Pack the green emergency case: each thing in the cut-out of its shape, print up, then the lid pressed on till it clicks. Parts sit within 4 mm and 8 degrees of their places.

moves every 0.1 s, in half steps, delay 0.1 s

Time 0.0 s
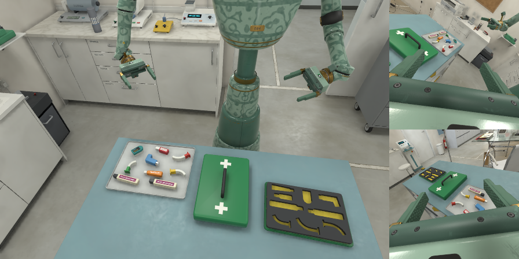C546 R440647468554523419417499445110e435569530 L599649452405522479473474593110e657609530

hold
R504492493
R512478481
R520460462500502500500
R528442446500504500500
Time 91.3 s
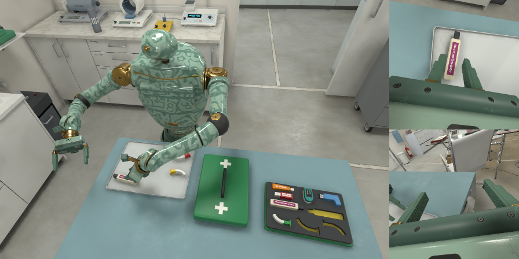C546 R368694388527523406404500473110e336701507 L421716393435573520529500596034e520664416

L466530512
L470540511
L481540509
L493532504
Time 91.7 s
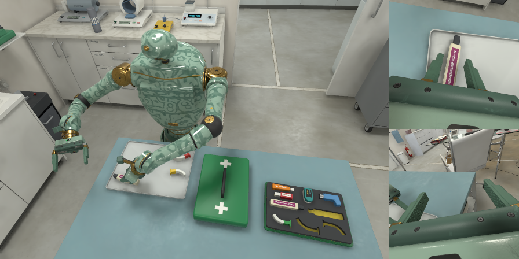C546 R368694388527523406404500473110e336701507 L414723396435573520530500596042e514668416

L500520500
L500510500
L500504500
hold
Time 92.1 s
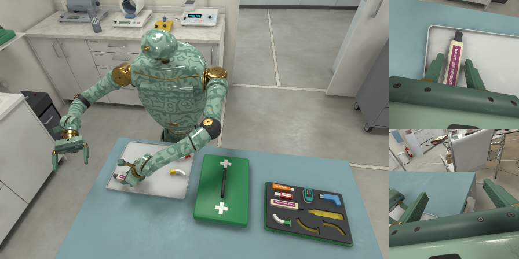C546 R368694388527523406404500473110e336701507 L414727396435573520529500596042e513671417

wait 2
L500498502500500500460
L500498502500500500460
L500498502500500500460
L500498500500500500490
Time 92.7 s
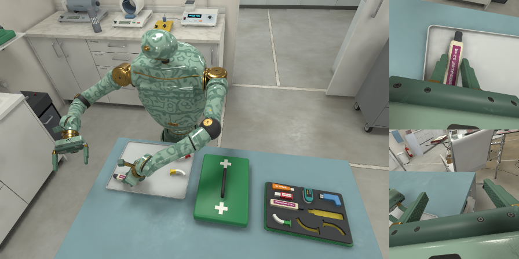C546 R368694388527523406404500473110e336701507 L414727396435573520529500596025e512671417

L500488500500500500490
L500470502500500500490
L502444501
L502418500
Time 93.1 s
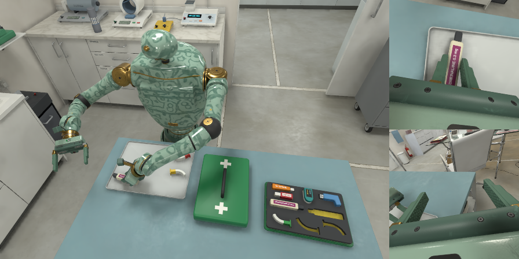C546 R368694388527523406404500473110e336701507 L414725396435573520529500596025e513670417

L514402499500500500500
L537400499500498500500
L569420496500494500500
L601452494500492500500e602462506
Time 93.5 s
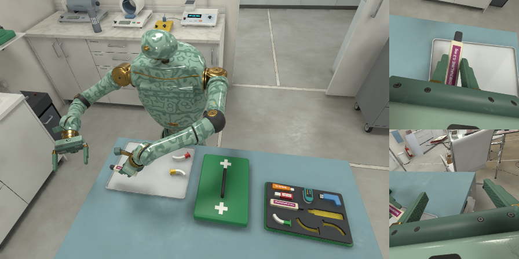C546 R367694388527523406404500473110e336701507 L417706395435573519528500596025e518658416

L621480492500492500500e616478513
L628494492502492500500e618492521
L628500492502492500500e612498529
L627502490502492500500e605498537
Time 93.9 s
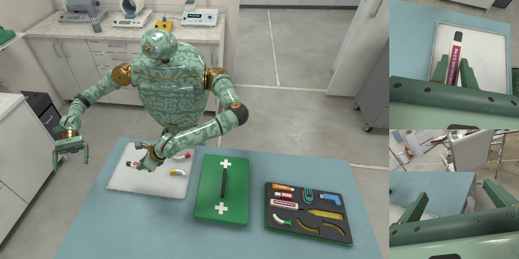C546 R368694388527523406404500472110e336701507 L441700393433573514522501598025e541653419

L628500492500492500500
L630502492500490500500
L630502492501490498500
L628502492501492498500
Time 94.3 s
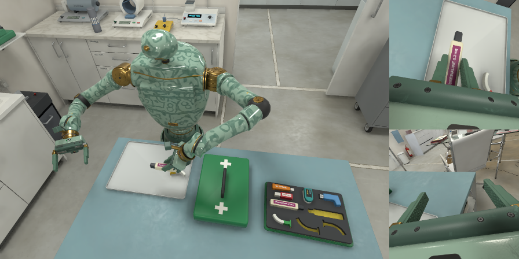C546 R368694388527523406404500472110e336701507 L467700391432573510515501599025e563653428

L627502490500492500500
L627502490500490500500
L630502492501490498500
L628502492501492498500e548506556
